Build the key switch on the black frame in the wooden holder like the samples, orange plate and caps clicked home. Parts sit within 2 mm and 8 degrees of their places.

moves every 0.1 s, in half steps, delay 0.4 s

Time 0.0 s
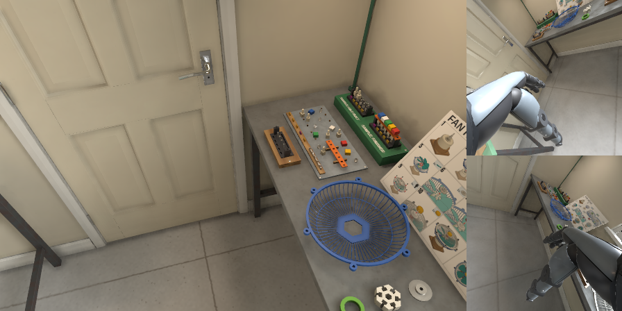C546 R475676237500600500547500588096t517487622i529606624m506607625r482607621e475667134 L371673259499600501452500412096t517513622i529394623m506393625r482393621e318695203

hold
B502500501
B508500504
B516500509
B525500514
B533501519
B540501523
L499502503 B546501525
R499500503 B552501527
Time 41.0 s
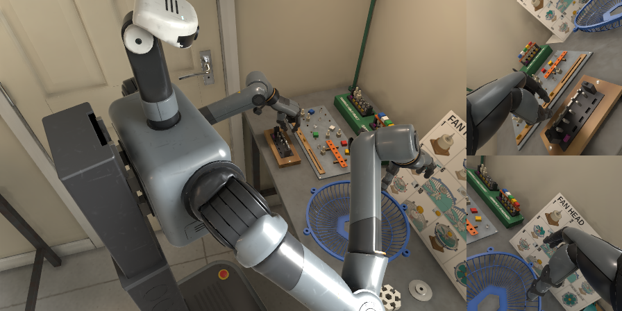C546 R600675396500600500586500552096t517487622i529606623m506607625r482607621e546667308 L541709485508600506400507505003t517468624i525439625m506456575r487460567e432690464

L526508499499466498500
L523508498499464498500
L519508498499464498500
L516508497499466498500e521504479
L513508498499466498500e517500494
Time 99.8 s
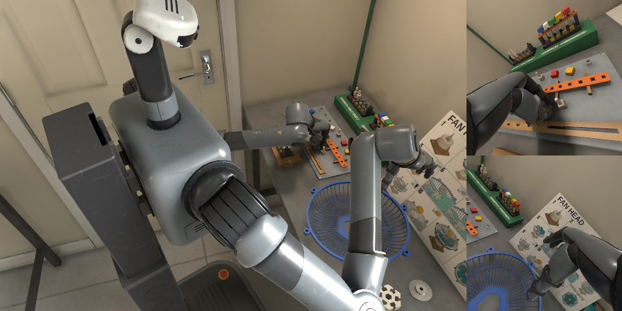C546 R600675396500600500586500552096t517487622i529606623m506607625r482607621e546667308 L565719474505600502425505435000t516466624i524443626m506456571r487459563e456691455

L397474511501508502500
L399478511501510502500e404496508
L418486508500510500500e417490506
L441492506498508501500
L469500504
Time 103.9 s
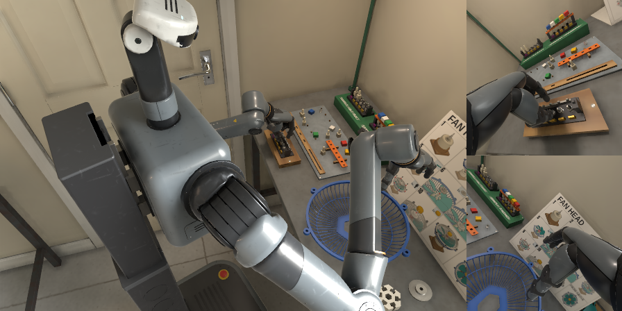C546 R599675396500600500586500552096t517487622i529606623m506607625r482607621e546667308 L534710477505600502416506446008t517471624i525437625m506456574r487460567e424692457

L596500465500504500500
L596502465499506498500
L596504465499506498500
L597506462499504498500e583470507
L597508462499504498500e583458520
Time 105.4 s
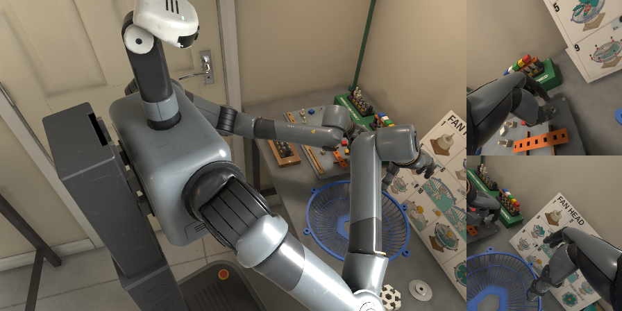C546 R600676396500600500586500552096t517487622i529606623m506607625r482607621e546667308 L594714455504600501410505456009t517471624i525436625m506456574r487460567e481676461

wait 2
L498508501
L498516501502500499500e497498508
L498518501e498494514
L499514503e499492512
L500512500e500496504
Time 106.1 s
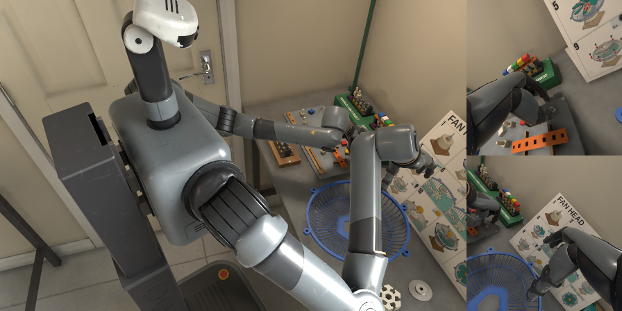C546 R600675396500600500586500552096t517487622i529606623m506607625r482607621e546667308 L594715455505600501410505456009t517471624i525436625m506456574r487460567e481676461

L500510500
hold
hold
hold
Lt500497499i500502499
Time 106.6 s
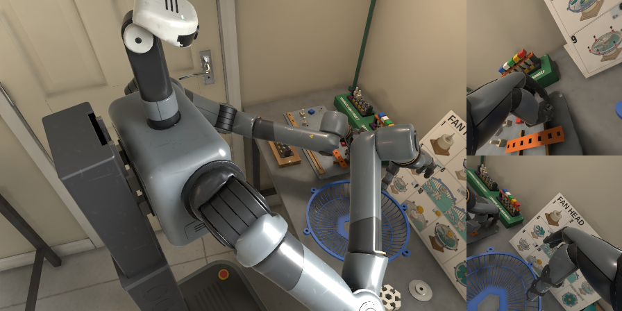C546 R600675396500600500586500552096t517487622i529606623m506607625r482607621e546667308 L594719456505600502410506456009t517471624i525436625m506456574r487460567e481675463

L500500500t500494499i499505499m500500498r500500498
Lm500500497r500500497
Lm500500497r500500497
Lt501497499i500502499m500500497r500500497
Li500502499m500500497r500500497
Lm500500497r500500497
L500498500t500498500i500502500m500500497r500499498
L500492500r500499498
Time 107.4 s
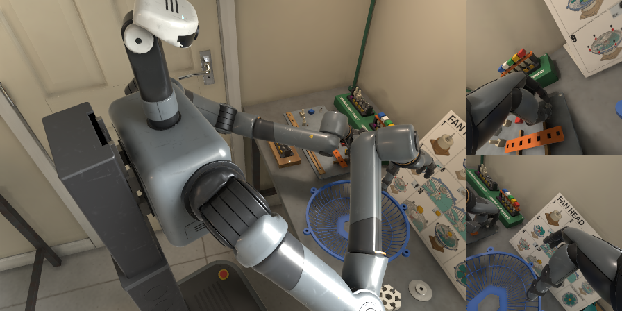C546 R600676396500600500586500552096t517487622i529606623m506607625r482607621e546667308 L594719456505600502410505456001t517466623i525440624m506456572r487459564e481675463

L498486501
L489478505500498500500i500503499
L476474509500496500500
L454474520500496500500t501497499
L434476529500496500500
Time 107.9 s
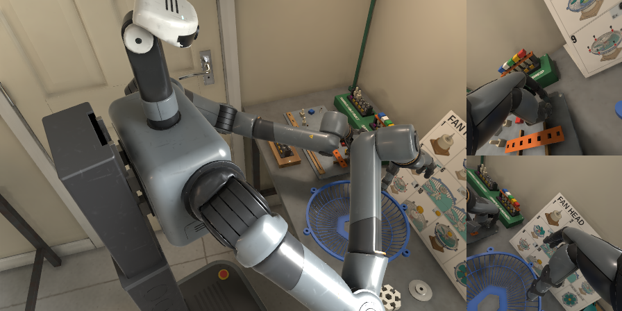C546 R600676396500600500586500552096t517487622i529606623m506607625r482607621e546667308 L594719456505600502410506456000t517465623i525441624m506456567r487459560e481675463

L416478538498494501500
L404480541
L401484543501496502500e410510539
L401486543501496502500t500498500e408504535
L401488543499496503500e405502528
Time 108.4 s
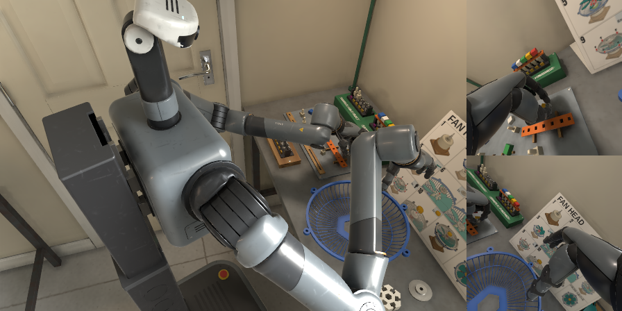C546 R600676396500600500586500552096t517487622i529606623m506607625r482607621e546667308 L583712460506600502412506453000t517465623i525441624m506456567r487458559e468679470

L401490543498496501500e402498522
L401494543500496500500t501497499e400492519
L401498543501496502500e400486514
L412500538499496503500e409482508
L422502533499494503500e419480503
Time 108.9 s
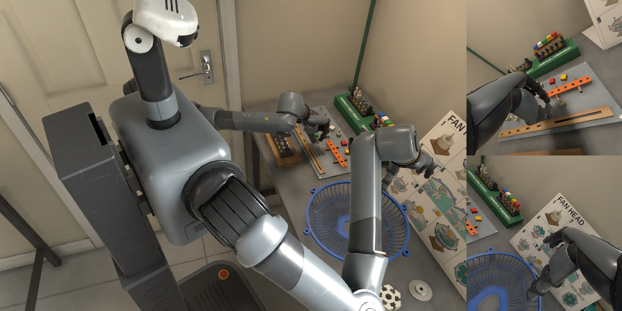C546 R600676396500600500586500552096t517487622i529606623m506607625r482607621e546667307 L556708472506600502414506450000t516465623i525441624m506456567r487458559e443681478

L445506524
L467508514500496500500
L486508507
L496508502
L500506500501500502500
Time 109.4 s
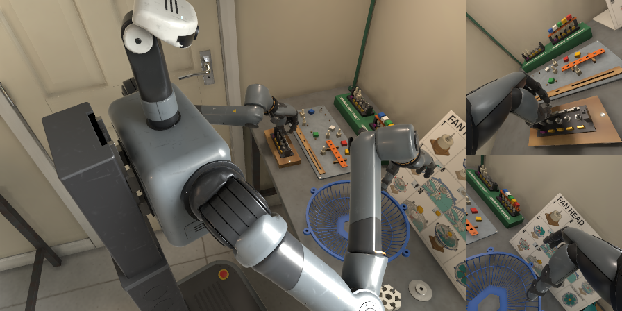C546 R599675396500600500586500552096t517487622i529606623m506607625r482607621e546667308 L534707481505600502415505447000t517464623i525441624m506456567r487458559e423677480

hold
hold
hold
hold
L500500500
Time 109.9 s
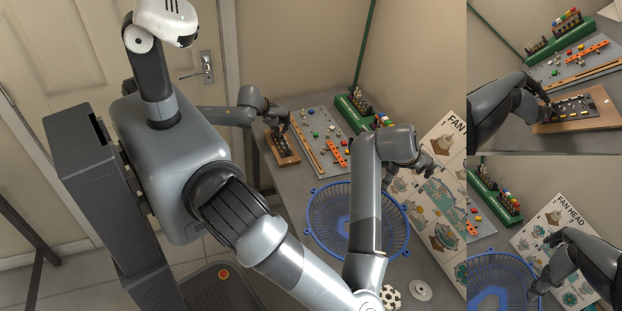C546 R600676396500600500586500552096t517487622i529606623m506607625r482607621e546667308 L530709483505600502416505445000t517464623i525441624m506456567r487458559e418676479

L498502501
L498506501
L500510500
L500512500
L500512500
L500510500
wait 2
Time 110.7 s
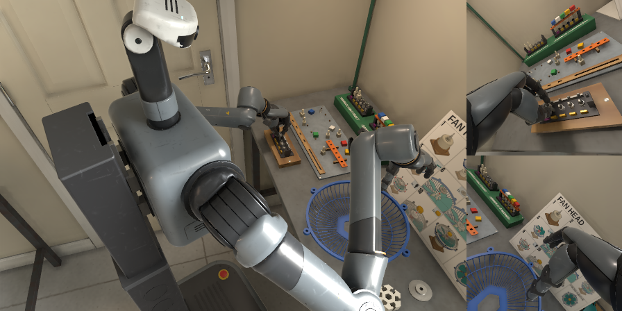C546 R600675396500600500586500552096t517487622i529606623m506607625r482607621e546667308 L530711483505600502416505446000t517464623i525441624m506456567r487458559e417677479

hold
Lt501499500i500501500
Lt500499500i500501500
Lt500501500i500499500
Lt500502500i500498500
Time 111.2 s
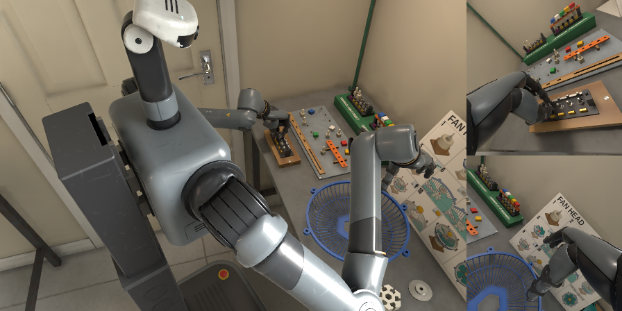C546 R600675396500600500586500552096t517487622i529606623m506607625r482607621e546667308 L530712483505600502416505445000t517464623i525441624m506456567r487458559e417677478

Lt500503500i500497500
hold
Lt500504500m500500503r500501503
Lt500504500i500498500m500500505r500501505
L500498500i500498501m500500506r500501505
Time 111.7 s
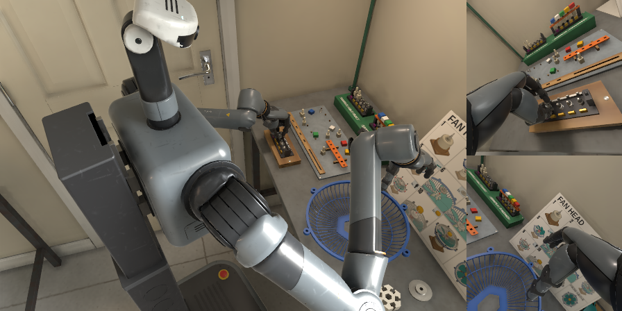C546 R600675396500600500586500552096t517487622i529606623m506607625r482607621e546667308 L530712483505600502416505445003t516467623i525439624m506456567r487458559e417677478

L500494500r500500504
L504490503t501498500i500500501m500500503r500500503
L511488510t501500501m500500502
L525488524
L540488538t500501500
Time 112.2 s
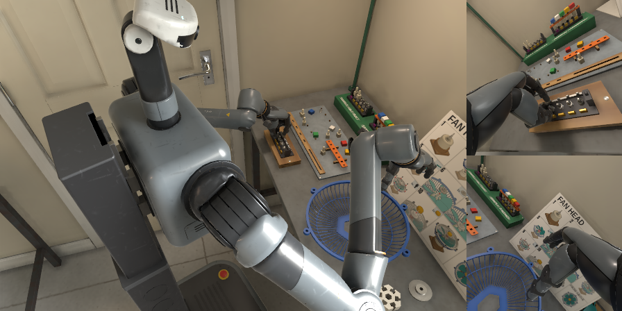C546 R600675396500600500586500552096t517487622i529606623m506607625r482607621e546667308 L530712483505600502416505445009t516471623i525436625m506456572r487460564e417677478

L555490551
L563494558
L569496565
L571496566
L571498566
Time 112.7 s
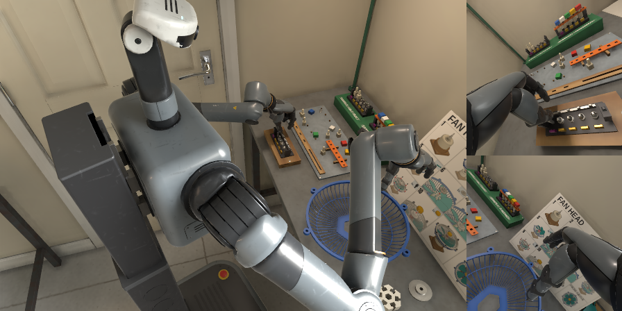C546 R599675396500600500586500552096t517487622i529606623m506607625r482607621e546667308 L537709489504600502416505445008t517471624i525437625m506456575r487460567e423676481

L571502566
L571506566e573478509
L571508566e574474507
L567512561
L559516554
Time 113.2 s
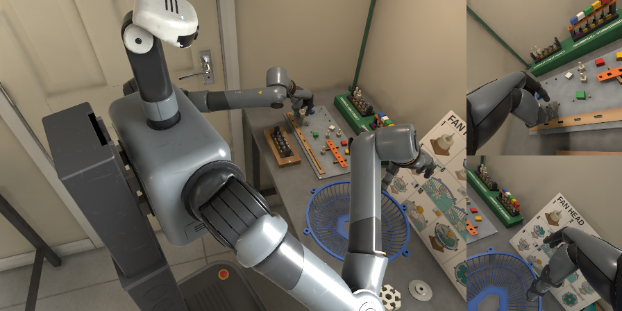C546 R600675396500600500586500552096t517487622i529606623m506607625r482607621e546667308 L555708507504600502416504445009t517471623i525437625m506456575r487460567e441674485

L547516542
L531520527
L516520515
L505514506
L501508502
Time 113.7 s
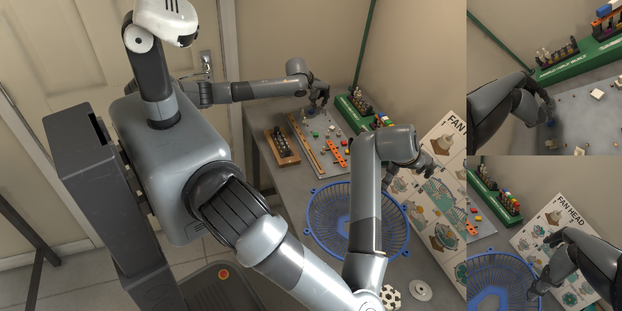C546 R600676396500600500586500552096t517487622i529606623m506607625r482607621e546667307 L573711523504600501416504445009t517471623i525437625m506456575r487460567e462668486

hold
hold
hold
hold
hold
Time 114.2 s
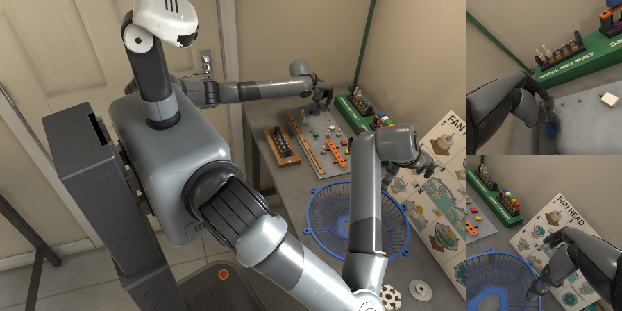C546 R600675396500600500586500552096t517487622i529606623m506607625r482607621e546667307 L577714526505600502416505445009t517471623i525437625m506456575r487460567e468666484

L496508500
L496518500
L496520500
L497516499
L500512500
L500508500
hold
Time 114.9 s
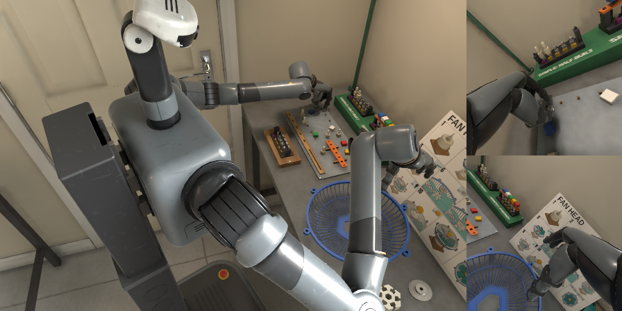C546 R600675396500600500586500552096t517487622i529606623m506607625r482607621e546667308 L576717526505600502416505445009t517471623i525437625m506456575r487460567e467667484

L499502498
hold
hold
Li500503499
L500500500t500496499i499506498m500500498r500500498
Lm500500497r500500497
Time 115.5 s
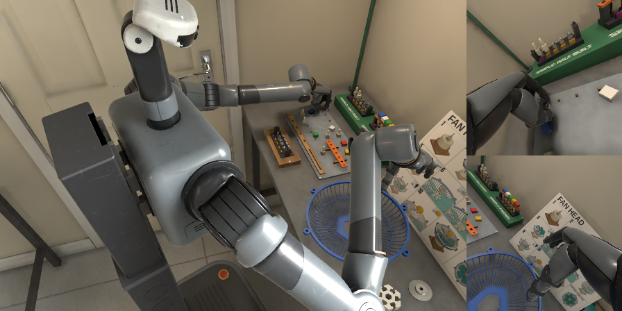C546 R600675396500600500586500552096t517487622i529606623m506607625r482607621e546667308 L576719526505600502417505445008t517471623i525437625m506456575r487460567e467668483

Li500504499m500500497r500500497
Lm500500497r500500497
Lm500500497r500500497
Lm500500497r500500497
Lm500500497r500499498
L500496500t501498500i500502500r500499498
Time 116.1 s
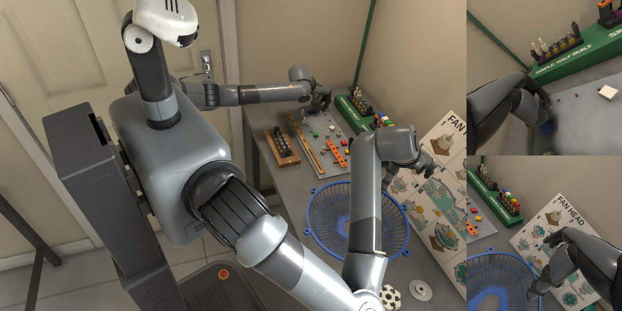C546 R600676396500600500586500552096t517487622i529606623m506607625r482607621e546667307 L576719526505600502416505445002t517468622i525442624m506456572r487460564e467668483

L500488500
L494476496m500500499
L486466489t500498500i500503499
L468462475t500497500
L447464459
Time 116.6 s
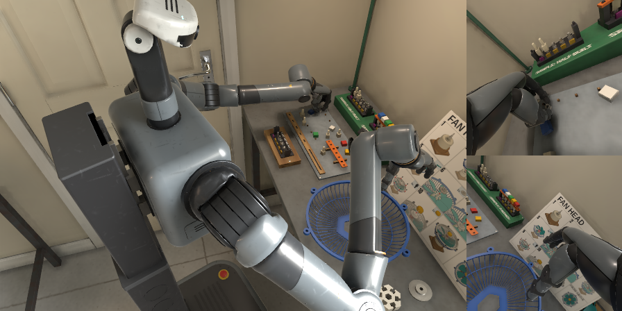C546 R600675396500600500586500552096t517487622i529606623m506607625r482607621e546667308 L576719526505600502416505445002t517467622i524443624m506456568r487459560e467668483

L430470447e417516513
L420474439t501497499e411514509
L417480433i500503499e412514502
L417484433
L418490435
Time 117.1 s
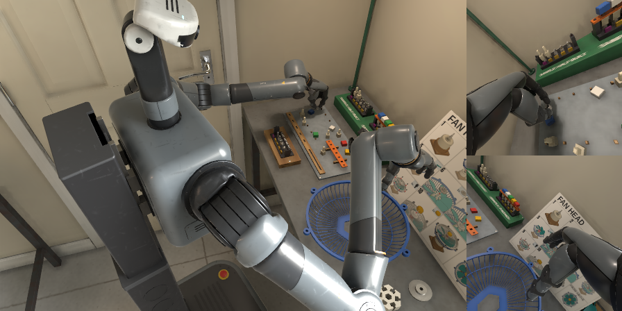C546 R600676396500600500586500552096t517487622i529606623m506607625r482607621e546667307 L569711520505600503416506445001t517467623i524443624m506456567r487459559e458669486

L417494433
L419500437
L425504440
L439510451
L459514466e459498488
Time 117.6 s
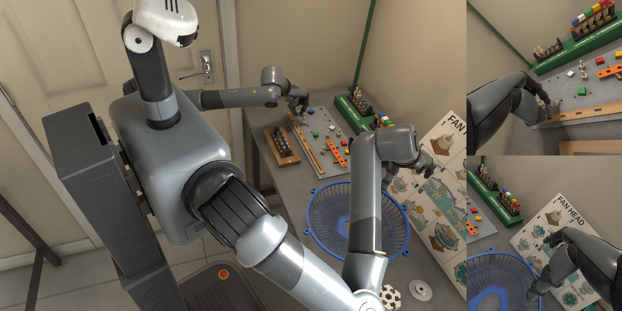C546 R600676396500600500586500552096t517487622i529606623m506607625r482607621e546667308 L547706503505600503416506445000t517467623i524443624m506456567r487459559e434673486

L478516482
L492514493
hold
L498504501
hold
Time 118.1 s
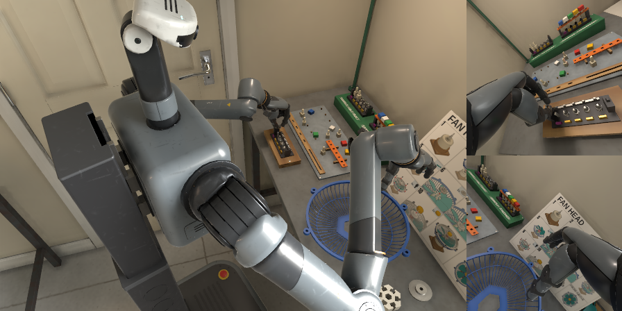C546 R599675396500600500586500552096t517487622i529606623m506607625r482607621e546667308 L530707489505600503416506445000t517467623i524443624m506456567r487459559e417674481

hold
hold
hold
L503502501
L503504501
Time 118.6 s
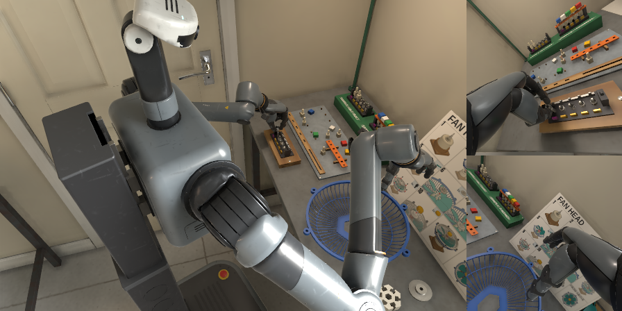C546 R600675396500600500586500552096t517487622i529606623m506607625r482607621e546667308 L529709488505600502416505446000t517467623i524443624m506456567r487459559e416674480

L500508500
L500510500
L500512500
L500512500
L500510500
hold
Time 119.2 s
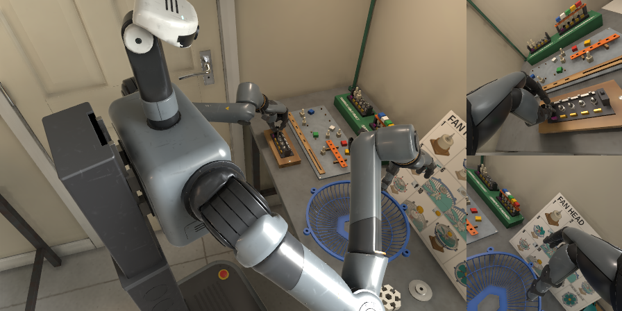C546 R600675396500600500586500552096t517487622i529606623m506607625r482607621e546667308 L529710488504600502416505445000t517467623i524443624m506456567r487459559e416675480

hold
hold
Lt500498500i500501500
Lt499500500i500501500
Lt500501500i500499500
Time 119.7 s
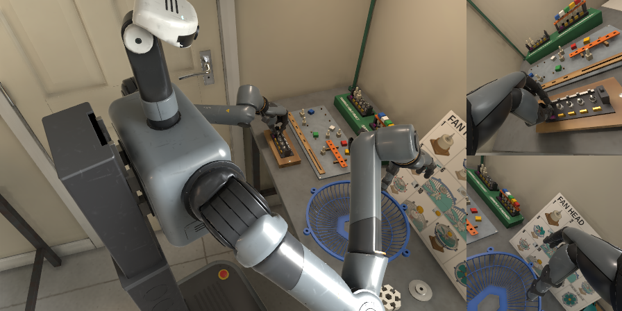C546 R600675396500600500586500552096t517487622i529606623m506607625r482607621e546667308 L529712488505600502416505446000t517467623i524443624m506456567r487459559e416675480

Lt500502500i500498500
Lt500502500i500497500
Lt500502500
Li500496500m500500503r500501503
Lt501502500m500500505r500501505
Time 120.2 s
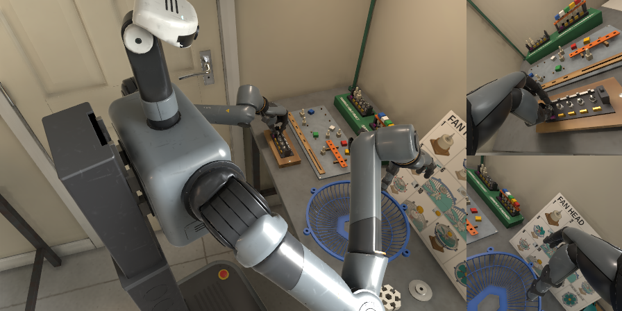C546 R600675396500600500586500552096t517487622i529606623m506607625r482607621e546667308 L529712488505600502416505445002t516468623i524443624m506456567r487459559e416675480

L500498500i501497501m500500506r500501505
L500492500i500498501m500500505r500500504
L506488499
L517484499500498500500i500499500r500500502
L539484499t500501501
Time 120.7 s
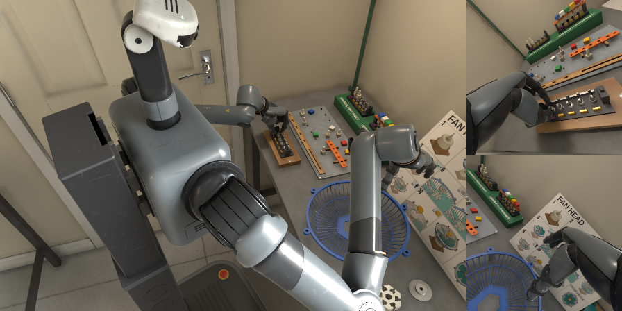C546 R600675396500600500586500552096t517487622i529606623m506607625r482607621e546667308 L529712488505600502416505445008t517471623i525437624m506456572r487460564e416675480

L564482500500498500500
L584480500
L595482499500498500500
L599484499
L598488497
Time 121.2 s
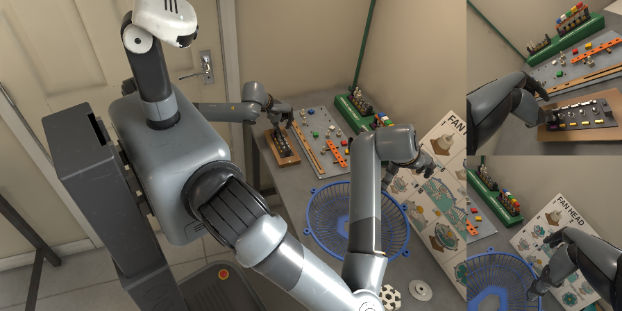C546 R599675396500600500586500552096t517487622i529606623m506607625r482607621e546667308 L535709488505600502417505445009t517472624i525436625m506456574r487460567e421676481

L598494497e596488496
L599500499499498498500e593484491
L596510501e589484482
L590520499e580484477
L571532500502498499500
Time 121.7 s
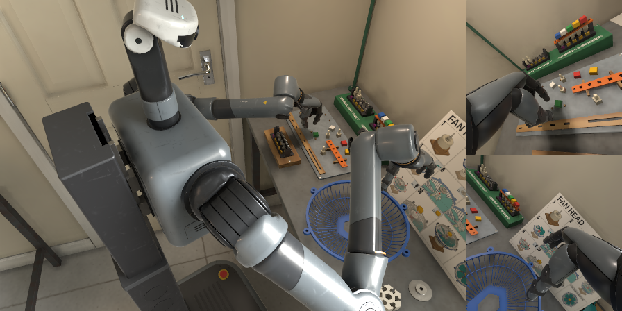C546 R600675396500600500586500552096t517487622i529606623m506607625r482607621e546667308 L561705488504600502418505443010t517472624i525436625m506456574r487460567e447677481

L548546499
L524544500
L507526501
L499510503
L498504501
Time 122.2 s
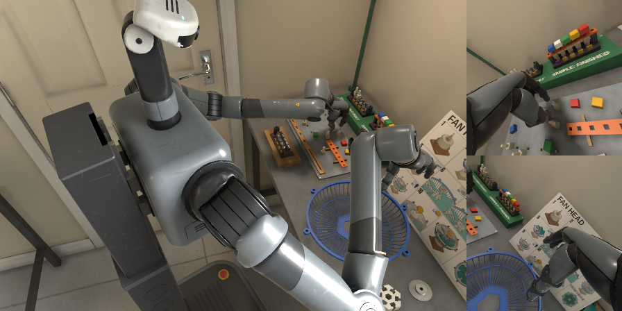C546 R600676396500600500586500552096t517487622i529606623m506607625r482607621e546667308 L584710488503600502419504442010t517472624i525436625m506456574r487460567e470673477

hold
hold
hold
hold
L500504500499498498500
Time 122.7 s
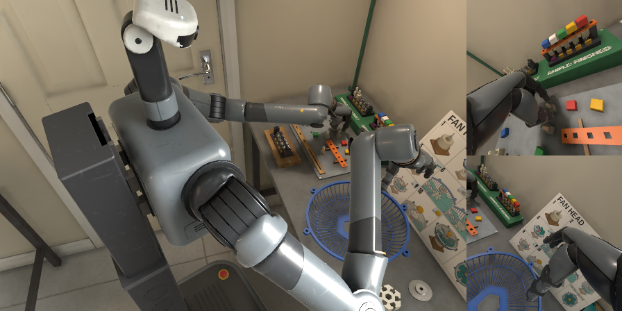C546 R600675396500600500586500552096t517487622i529606623m506607625r482607621e546667308 L586715488504600502419505442010t517472624i525436625m506456574r487460567e473673474

L500510500
L500514500
L500514500
L499512498
L499508498
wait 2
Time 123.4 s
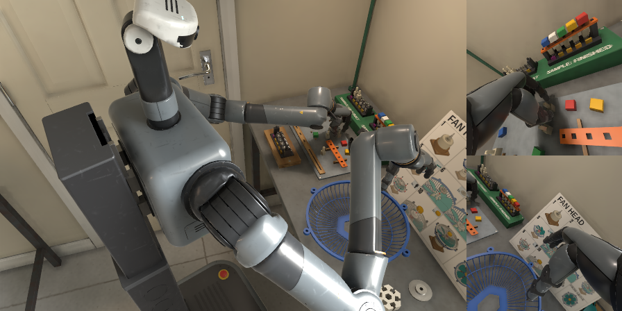C546 R600675396500600500586500552096t517487622i529606623m506607625r482607621e546667308 L586717488505600502419505441010t517472624i525436625m506456574r487460567e473674473

hold
Lt500493500i500505500
hold
Lt500493500i500505500
Lt500494500i500506500
Lt500497499i500503499
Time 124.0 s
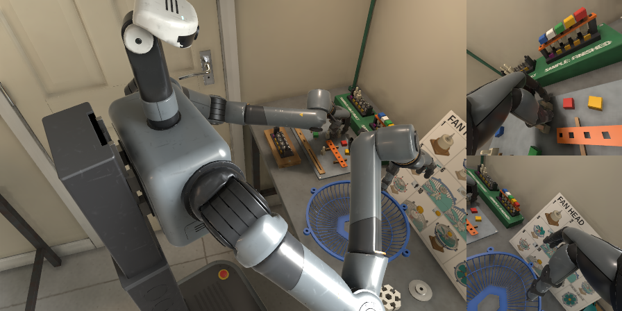C546 R600675396500600500586500552096t517487622i529606623m506607625r482607621e546667308 L586719488505600502419505441010t517472624i525436625m506456574r487460567e473674473

Lt501494498i500506498m500500498r500500498
L500492500m500500497r500500497
L500474500t501492498i499507498
L495462498m500500497r500500497
L484462494500502500500
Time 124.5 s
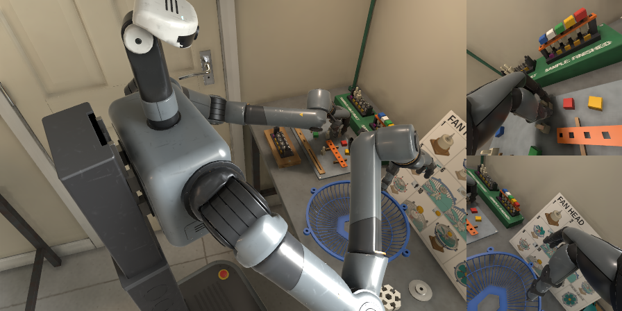C546 R600675396500600500586500552096t517487622i529606623m506607625r482607621e546667308 L586718488505600502419505441001t516466624i525441625m506456574r487460567e473674473

L464468486500504500500m500500497r500500497
L440472477e448512520
L424478470500502500500
L415484465m500500498r500499499
L409490462499504503500
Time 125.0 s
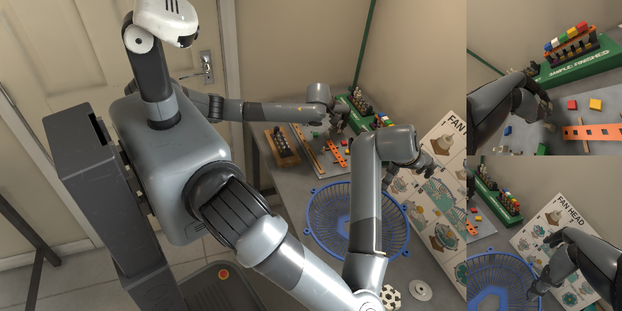C546 R600676396500600500586500552096t517487622i529606623m506607625r482607621e546667308 L582710487505600502418506442000t516464624i525441625m506456570r487460562e469674476

L409494462499504503500
L407498462
L407500462501502502500e419506501
L411502463501504502500
L417504466
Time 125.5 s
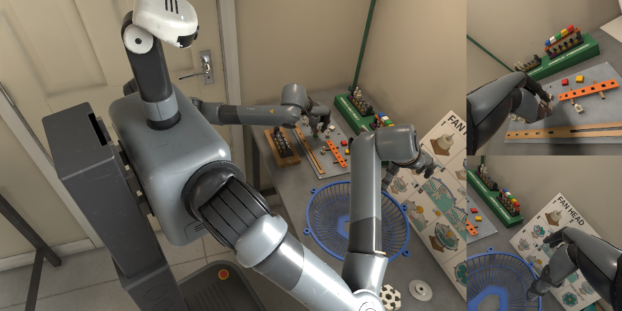C546 R600675396500600500586500552096t517487622i529606623m506607625r482607621e546667308 L562707478505600502417506444000t516464624i525441625m506456567r487459560e453679478

L434504474498502501500
L456504481498504501500
L475506490
L489508496
L497508499t503493498
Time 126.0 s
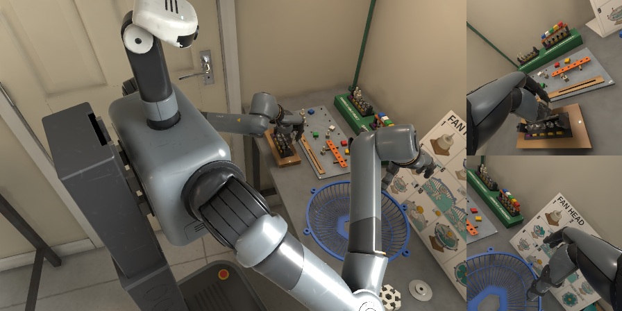C546 R599675396500600500586500552096t517487622i529606623m506607625r482607621e546667308 L538707469505600502416506446000t516464624i525441625m506456567r487459560e431681478

hold
hold
hold
hold
hold
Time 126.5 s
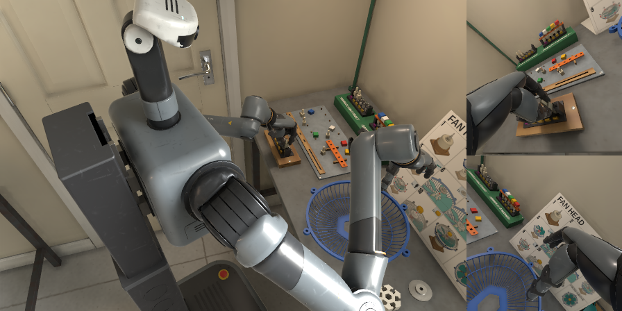C546 R600676396500600500586500552096t517487622i529606623m506607625r482607621e546667308 L534709467505600502415505448000t517464624i525441625m506456567r487459560e424681476

L500502500500498500500
L497504499504496498500
L496508497503496496500
L499512498
L500512500500498500500
L500512500
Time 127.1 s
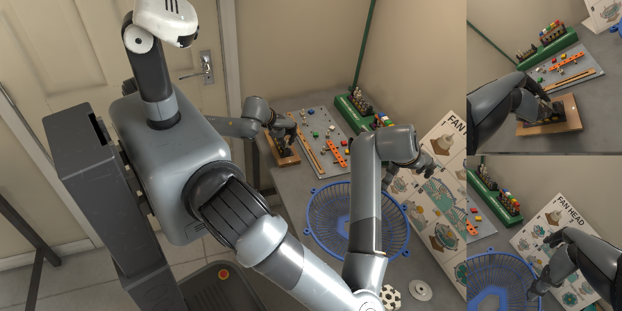C546 R600676396500600500586500552096t517487622i529606623m506607625r482607621e546667308 L533709467505600503416506447000t517464624i525441625m506456567r487459560e424681476

L500512500
hold
hold
hold
Lt501496499i500504499
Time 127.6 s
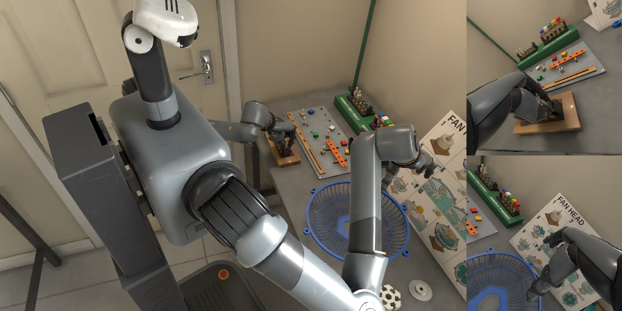C546 R600675396500600500586500552096t517487622i529606623m506607625r482607621e546667308 L533712467506600503417507445000t517465624i525441625m506456567r487459560e423682475

Lt500499500i500501500
Lt500501500i500499500
Lt500502500i500499500
Lt500502500i500498500
Lt500503500i500497500
Lt500506500i500495500m500500503r500501502
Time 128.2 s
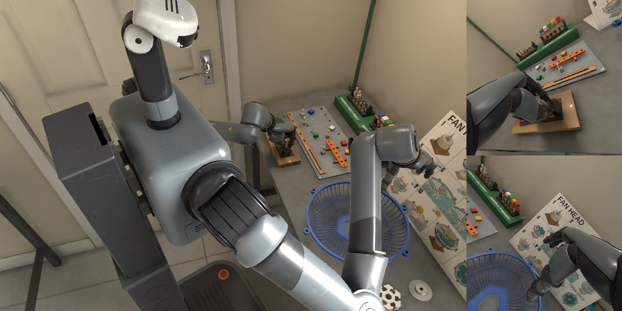C546 R600675396500600500586500552096t517487622i529606623m506607625r482607621e546667308 L533712467506600503417507445001t517465624i525440626m506456567r487459560e423682475

Lt500505499i500497499m500500505r500501504
Lm500500506r500501505
Lt500501500m500500505r500500504
L500494500r500500503
L500480500i500501500
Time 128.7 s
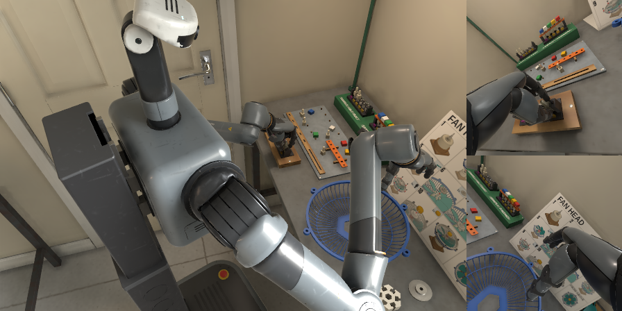C546 R600675396500600500586500552096t517487622i529606623m506607625r482607621e546667308 L533712467506600503417507445009t517471624i525435625m506456569r487460562e423682475

L505462502500504500500m500500501
L517442507500510500500e525484528
L535438519500514500500
L559454532501516502500i500499500
L576476539499516503500
